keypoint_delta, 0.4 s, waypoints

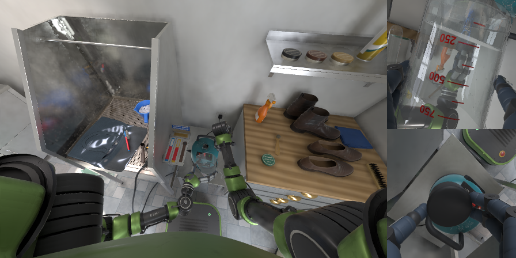R 188 778 405, -4 99 -10, -79 -9 -60, 51, tips 0 -38 145, 12 31 146, -12 30 146. L 78 751 250, 75 9 66, -66 28 70, 113, tips 0 67 147, 12 -60 149, -12 -67 148. Base. Head 5 55. Camera 1650, 0 82 57, 100 0 0

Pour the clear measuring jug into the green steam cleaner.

R432582559471500490488496520t500527494i500476492m500477494 L445461452549501468501526460t500476504i500529501m500511503 B500501500 E499500
